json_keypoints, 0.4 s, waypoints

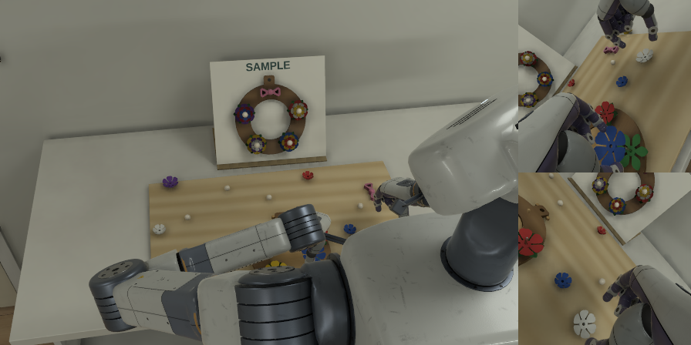R 468 -130 70, 0 0 -100, 94 33 1, 34, tips 15 13 124, 15 80 125, 6 44 74, -10 40 66, -21 39 60. L 393 64 78, 1 0 -100, -87 49 -1, 28, tips 15 -16 124, 15 -74 125, 7 -43 71, -10 -41 63, -22 -40 57. Base. Camera -257 317 1006, 69 -13 -71, -16 -99 3
{"right": {"points": [467.2, -130.7, 189.7, 442.2, -139.3, 69.5, 493.4, -121.4, 69.8], "thumb": [14.7, 12.5, 124.4], "index": [14.7, 79.8, 125.1], "middle": [6.2, 43.6, 74.1], "ring": [-9.9, 40.1, 66.2], "little": [-21.0, 38.9, 59.8]}, "left": {"points": [392.2, 63.5, 197.9, 372.2, 75.2, 77.8, 414.0, 51.9, 78.0], "thumb": [15.0, -16.0, 123.9], "index": [14.9, -74.1, 125.0], "middle": [6.5, -43.5, 71.2], "ring": [-9.5, -40.9, 63.4], "little": [-21.6, -39.9, 57.5]}, "base": [0.0, 0.0, 0.000]}

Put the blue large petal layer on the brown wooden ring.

{"right": {"points": [467.1, -130.3, 189.9, 442.3, -138.9, 69.7, 493.1, -121.2, 70.0], "thumb": [14.9, 11.7, 124.4], "index": [14.7, 80.0, 125.1], "middle": [6.2, 43.6, 74.2], "ring": [-9.9, 40.2, 66.2], "little": [-20.7, 38.8, 59.8]}, "left": {"points": [385.6, 56.1, 193.1, 366.9, 67.2, 72.9, 406.0, 45.3, 73.2], "thumb": [15.0, -18.1, 123.6], "index": [15.0, -72.2, 124.7], "middle": [6.5, -43.5, 71.6], "ring": [-9.6, -41.0, 63.3], "little": [-21.4, -39.5, 57.9]}, "base": [0.0, -0.2, 0.000]}
